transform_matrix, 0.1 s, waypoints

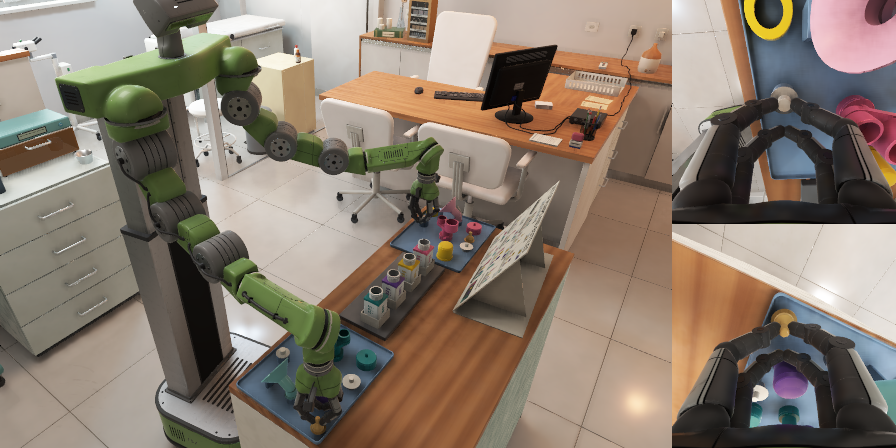R 631 -377 39, 0 0 -100, -97 -25 0, 5, tips 18 -10 146, 18 11 146, -18 4 146, -18 -7 146. L 598 467 44, 0 0 -100, 97 -26 0, 11, tips 19 13 146, 18 -13 146, -18 -4 146, -18 7 146. Base. Camera 954 -949 952, -37 75 -55, 90 43 -1
right matrix: 0.254 -0.967 -0.003 0.631 -0.967 -0.254 -0.005 -0.377 0.004 0.004 -1.000 0.039; gripper: 0.005; thumb: 0.018 -0.010 0.146; index: 0.018 0.011 0.146; middle: -0.018 0.004 0.146; ring: -0.018 -0.007 0.146
left matrix: 0.261 0.965 0.001 0.598 0.965 -0.261 0.002 0.467 0.002 0.000 -1.000 0.044; gripper: 0.011; thumb: 0.019 0.013 0.146; index: 0.018 -0.013 0.146; middle: -0.018 -0.004 0.146; ring: -0.018 0.007 0.146
base: 0.000 0.000 0.000

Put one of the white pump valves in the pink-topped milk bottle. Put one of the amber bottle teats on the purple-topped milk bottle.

right matrix: 0.254 -0.967 -0.003 0.610 -0.967 -0.254 -0.004 -0.398 0.004 0.004 -1.000 0.067; gripper: 0.000; thumb: 0.019 0.000 0.142; index: 0.018 -0.003 0.140; middle: -0.018 -0.008 0.139; ring: -0.018 0.006 0.140
left matrix: 0.261 0.965 0.001 0.598 0.965 -0.261 0.002 0.466 0.002 0.000 -1.000 0.063; gripper: 0.000; thumb: 0.019 0.005 0.142; index: 0.018 0.001 0.140; middle: -0.018 0.010 0.139; ring: -0.018 -0.006 0.140
base: 0.001 -0.001 0.000
